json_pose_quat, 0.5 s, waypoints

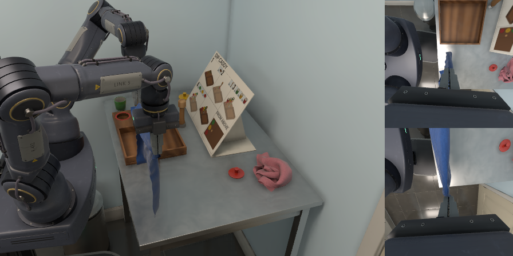R 376 -164 303, 0 -1 -100, 99 13 0, 2. L 337 104 304, 0 0 -100, 100 6 0, 2. Base. Camera 323 -946 900, 15 81 -56, 98 -17 2
{"right": {"position": [0.376, -0.164, 0.303], "rotation": [0.001, 0.660, 0.751, -0.004], "gripper": 0.002}, "left": {"position": [0.337, 0.104, 0.304], "rotation": [0.000, -0.684, -0.729, -0.001], "gripper": 0.002}, "base": [0.000, 0.000, 0.000]}

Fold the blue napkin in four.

{"right": {"position": [0.457, -0.154, 0.239], "rotation": [0.001, 0.661, 0.751, 0.002], "gripper": 0.003}, "left": {"position": [0.416, 0.115, 0.240], "rotation": [0.000, -0.685, -0.729, -0.001], "gripper": 0.003}}
